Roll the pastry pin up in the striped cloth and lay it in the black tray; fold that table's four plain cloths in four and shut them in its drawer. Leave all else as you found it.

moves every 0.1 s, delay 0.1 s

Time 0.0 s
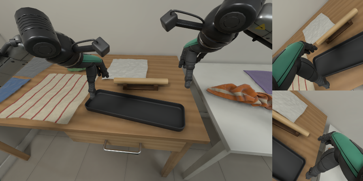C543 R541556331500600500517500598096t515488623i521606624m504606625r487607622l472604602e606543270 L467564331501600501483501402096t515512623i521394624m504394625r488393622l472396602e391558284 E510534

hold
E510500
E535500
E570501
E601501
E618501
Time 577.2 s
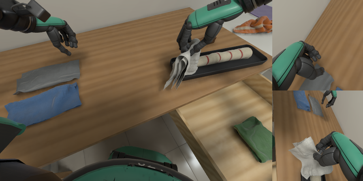C557 R539559322497600500405497530000t515542623i520557626m503555625r487551622l472552609e610554261 L439565342502600508479508403026t515474624i521432625m504433625r487432622l472430609e374520252 E511549

B500500413
B500499414
B500499415
B501500417
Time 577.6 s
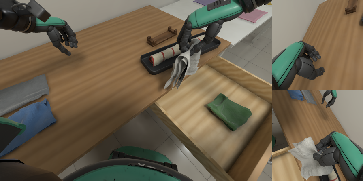C557 R539559322497600501405497530000t515542623i520557626m503555625r487551622l472552609e610554261 L439565342502600508479509403026t515474624i521432625m504433625r487432622l472430609e374520252 E511549

B501500419
B500500423
B500500427
B500500431
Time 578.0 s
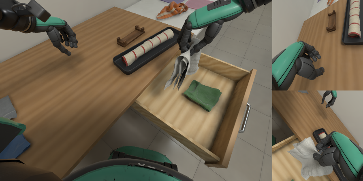C557 R539559322497600500405497530000t515542623i520557626m503555625r487551622l472552609e610554261 L439565342502600508479509403026t515474624i521432625m504433625r487432622l472430609e374520252 E511549

B500499435
B500499440
B500500445
B500500451
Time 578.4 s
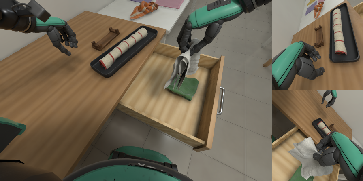C557 R539559322497600501405497530000t515542623i520557626m503555625r487551622l472552609e610554261 L439565342502600508479509403026t515474624i521432625m504433625r487432622l472430609e374520252 E511549

B500500458
B501500464
B501500470
B500500477
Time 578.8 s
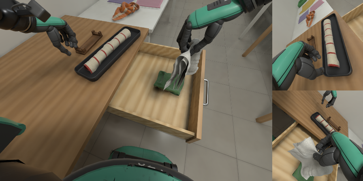C557 R539559322497600501405497530000t515542623i520557626m503555625r487551622l472552609e610554261 L439565342502600508479509403026t515474624i521432625m504433625r487432622l472430609e374520252 E511549

B500500484
B500500491
hold
hold
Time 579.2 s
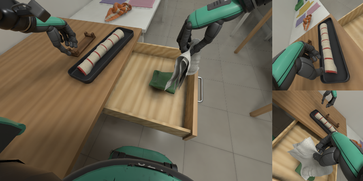C557 R539559322497600501405497530000t515542623i520557626m503555625r487551622l472552609e610554261 L439565342502600508479509403026t515474624i521432625m504433625r487432622l472430609e374520252 E511549

hold
hold
hold
hold
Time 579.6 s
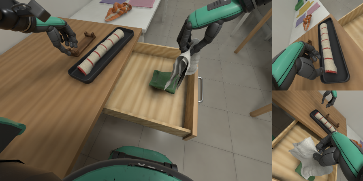C557 R539559322497600501405497530000t515542623i520557626m503555625r487551622l472552609e610554261 L439565342502600508479509403026t515474624i521432625m504433625r487432622l472430609e374520252 E511549

hold
hold
hold
hold
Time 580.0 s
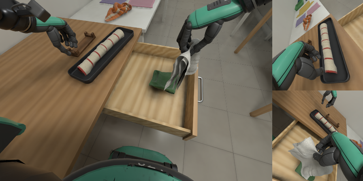C557 R539559322497600501405497530000t515542623i520557626m503555625r487551622l472552609e610554261 L439565342502600508479509403026t515474624i521432625m504433625r487432622l472430609e374520252 E511549

hold
hold
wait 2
R497501500500500501500
R494503499
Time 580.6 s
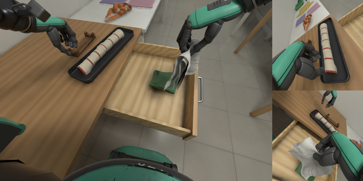C557 R539559322497600501405497530000t515542623i520557626m503555625r487551622l472552609e610554261 L439565342502600508479509403026t515474624i521432625m504433625r487432622l472430609e374520252 E511549

R490505499501500502500
R486506499501500503500
R483507499502500504500
R480509499502500505500
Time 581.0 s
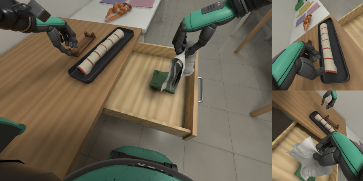C557 R534561321493600501405493530000t515542623i520557626m503555625r487551622l472552609e609556262 L439565342502600508479509403026t515474624i521432625m504433625r487432622l472430609e374520252 E511549

R477511498502500506500
R476511498502501506500
R475512498502501506500
R475512498502500506500
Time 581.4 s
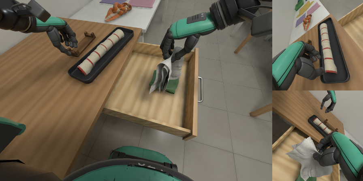C557 R525565321485599505406485530000t515542623i520557626m503555625r487551622l472552609e607562262 L439565342502600508479509403026t515474624i521432625m504433625r487432622l472430609e374520252 E511549

R475512498502500506500
R476513499502500506500
R478515500502500506500
R480517501502500507500
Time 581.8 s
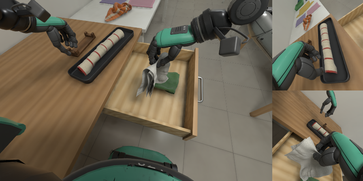C557 R514571321477597507408476530000t515542623i520557626m503555625r487551622l472552609e603567262 L439565342502600508479509403026t515474624i521432625m504433625r487432622l472430609e374520252 E511549

R481519502503500508500
R481520502503500509500
R481520502503500509500
R481520503503500508500
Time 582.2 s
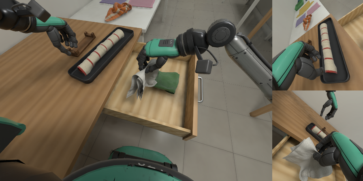C557 R505579322466593511411464529000t515542623i520557626m503555625r487551622l472552609e600575259 L439565342502600508479509403026t515474624i521432625m504433625r487432622l472430609e374520252 E511549

R481520503503500508500
R481521503502500508500
R481521503502501509500
R481519504503501509500
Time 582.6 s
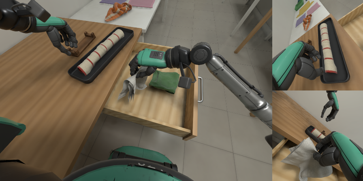C557 R497587324455588514416453527000t515542623i520557626m503555625r487551622l472552609e595582256 L439565342502600508479509403026t515474624i521432625m504433625r487432622l472430609e374520252 E511549

R481519505504500509500
R481518505504500510500
R481518505503500510500
R483516505503500509500
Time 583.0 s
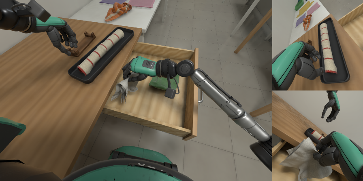C557 R488595326443580518424441525000t515542623i520557626m503555625r487551622l472552609e588589252 L439565342502600508479509403026t515474624i521432625m504433625r487432622l472430609e374520252 E511549

R485514504502500507500
R488511503502500506500
R491508503502500505500
R494506502501500503500
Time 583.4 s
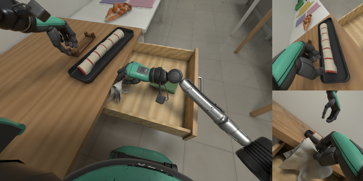C557 R482600328435574521430432523000t515542623i520557626m503555625r487551622l472552609e582594251 L439565342502600508479509403026t515474624i521432625m504433625r487432622l472430609e374520252 E511549

R496503501
hold
hold
hold
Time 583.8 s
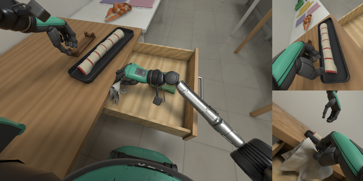C557 R480601329434572521431431522000t515542623i520557626m503555625r487551622l472552609e581594251 L439565342502600508479509403026t515474624i521432625m504433625r487432622l472430609e374520252 E511549

hold
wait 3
R501500501500500501500
R501502504
R501503506
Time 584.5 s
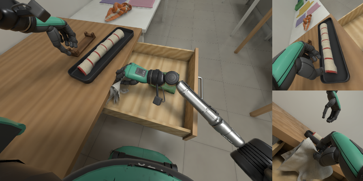C557 R481601329434572521432431522000t515542623i520557626m503555625r487551622l472552609e580594251 L439565342502600508479509403026t515474624i521432625m504433625r487432622l472430609e374520252 E511549

R501504508
R502506509
R502509509
R503511506
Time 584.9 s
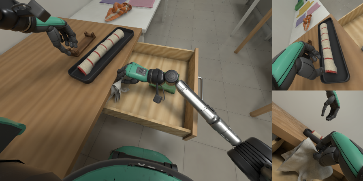C557 R481604332434572521432430522000t515542623i520557626m503555625r487551622l472552609e578595252 L439565342502600508479509403026t515474624i521432625m504433625r487432622l472430609e374520252 E511549

R504513503
R506513499500500499500
R509511495500500498500e509499496
R512509492499500496500e513497495
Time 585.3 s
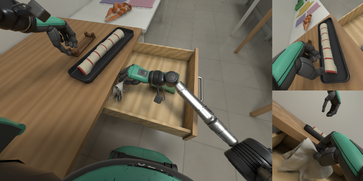C557 R483609333434572521431431522000t515542623i520557626m503555625r487551622l472552609e579595250 L439565342502600508479509403026t515474624i521432625m504433625r487432622l472430609e374520252 E511549

R513508491499500496500e513498493
R512507491499500496500e512498493
R512508491499500496500
R513508491498500495500
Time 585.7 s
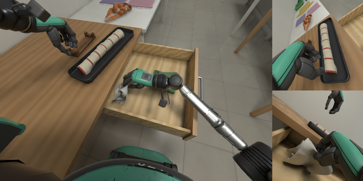C557 R488613329438576520427435523000t515542623i520557626m503555625r487551622l472552609e584594248 L439565342502600508479509403026t515474624i521432625m504433625r487432622l472430609e374520252 E511549

R513508491498500494500
R512507492498500494500
R510507492498500495500
R509506493499500496500
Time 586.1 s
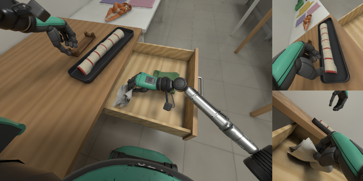C557 R494616326445581518423442525000t515542623i520557626m503555625r487551622l472552609e589592245 L439565342502600508479509403026t515474624i521432625m504433625r487432622l472430609e374520252 E511549

R508505495499500497500
R506503496499500497500
R504502497
R502501499
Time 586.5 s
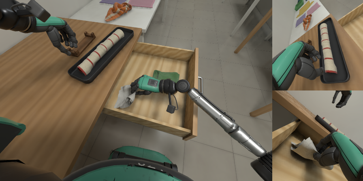C557 R497618323449584517420446526000t515542623i520557626m503555625r487551622l472552609e591592244 L439565342502600508479509403026t515474624i521432625m504433625r487432622l472430609e374520252 E511549

hold
hold
hold
R500500500500500499500
R501501499
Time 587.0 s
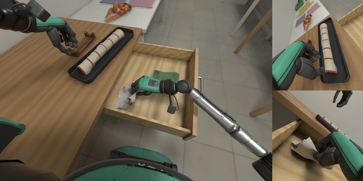C557 R497619323449584517420446526000t515542623i520557626m503555625r487551622l472552609e591591244 L439565342502600508479509403026t515474624i521432625m504433625r487432622l472430609e374520252 E511549

R502502499499500498500
R502503499499500497500
R502503499499500496500
R502504498499500497500
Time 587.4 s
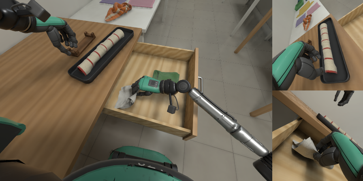C557 R498620323452586516418449527000t515542623i520557626m503555625r487551622l472552609e592591245 L439565342502600508479509403026t515474624i521432625m504433625r487432622l472430609e374520252 E511549

R503505499499500497500
R503505499499500496500
R503504499499500496500
R503504499499500496500
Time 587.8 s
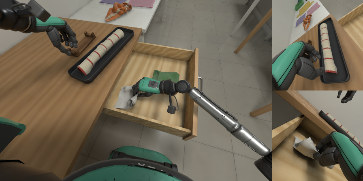C557 R499622322456589514415454527000t515542623i520557626m503555625r487551622l472552609e593590245 L439565342502600508479509403026t515474624i521432625m504433625r487432622l472430609e374520252 E511549

R503504498498500496500
R502504498498500496500
R502504499499500496500
R503504499499500496500
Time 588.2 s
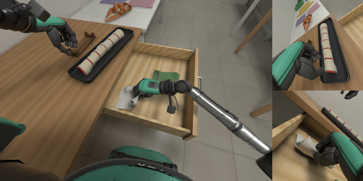C557 R500624322461591512413460528000t515542623i520557626m503555625r487551622l472552609e593589246 L439565342502600508479509403026t515474624i521432625m504433625r487432622l472430609e374520252 E511549

R503504499499500496500
R503504499499500496500
R502504499498500495500
R502504499498500495500
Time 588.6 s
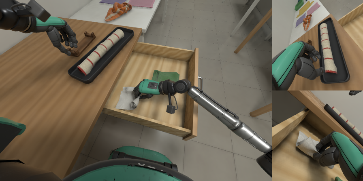C557 R502626321467594511411465529000t515542623i520557626m503555625r487551622l472552609e594588248 L439565342502600508479509403026t515474624i521432625m504433625r487432622l472430609e374520252 E511549

R502504499499500495500
R503504499499500495500
R503504499498500494500
R503503499498500494500
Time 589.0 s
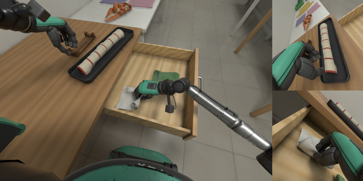C557 R503628321474596509408473530000t515542623i520557626m503555625r487551622l472552609e594587249 L439565342502600508479509403026t515474624i521432625m504433625r487432622l472430609e374520252 E511549

R502502500498500494500
R502501499498500494500
R502501499498500495500
R502501499499500496500
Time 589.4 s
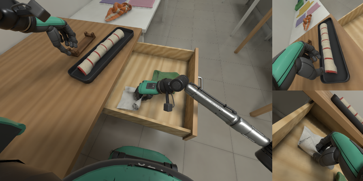C557 R505629320483598505406482530000t515542623i520557626m503555625r487551622l472552609e593586252 L439565342502600508479509403026t515474624i521432625m504433625r487432622l472430609e374520252 E511549

R501501500499500497500
R500500499499500498500
R500500500500500498500
R501500500
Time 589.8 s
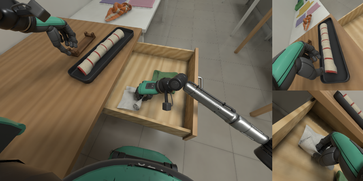C557 R505630320486599504406486531000t515542623i520557626m503555625r487551622l472552609e593586253 L439565342502600508479509403026t515474624i521432625m504433625r487432622l472430609e374520252 E511549

hold
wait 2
Rt502519492i500486495m501495498l500501500
R500500499t501508496i501494497m501501499r500506500l499507501
R501500499499500499500t500492500i501505499m501509500r500512500l499511500
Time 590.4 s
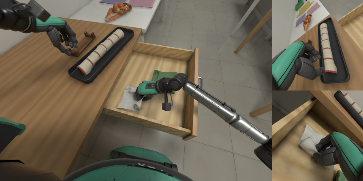C557 R505630320487599504406487531000t516542623i520557626m504555625r487551622l472553609e593586253 L439565342502600508479509403026t515474624i521432625m504433625r487432622l472430609e374520252 E511549

R502500499t499484502i500510500m500512501r500515500l500513500
R502499499499500499500t499482503i500512501m500511501r500511500
Rt500489502i500507501m500505501r500507500l501508500
R501499500500500499500t500497500i500502500m500501500
